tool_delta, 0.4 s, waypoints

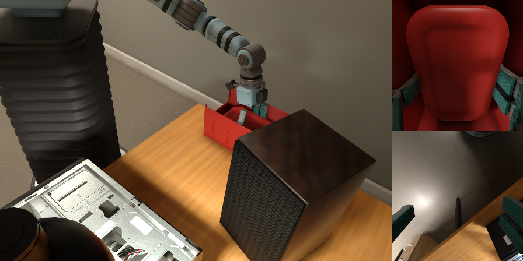R -631 462 435, 0 100 0, 100 0 9, 120. L 209 644 755, 15 98 -12, 64 0 77, 97. Camera 718, 4 67 75, 100 -5 0

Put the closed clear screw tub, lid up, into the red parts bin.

R500500500500500500501 L503500518499499500495
